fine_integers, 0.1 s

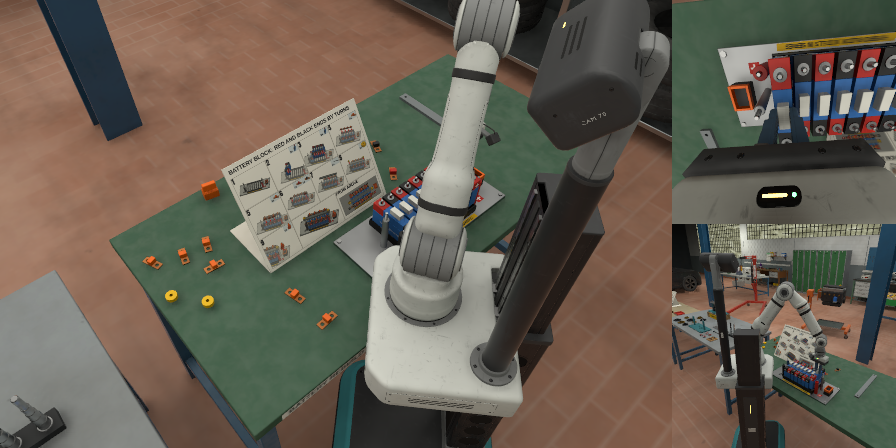R -31 -433 148, 0 0 -100, 67 74 0, 16. Base. Camera 167 630 1117, 8 -64 -76, -99 -11 -1
-3069,-43315,14819,11325,29268,32,1584,0,0,0

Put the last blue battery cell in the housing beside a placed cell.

-2977,-43228,14494,11469,29297,10,787,-14,-1,-1
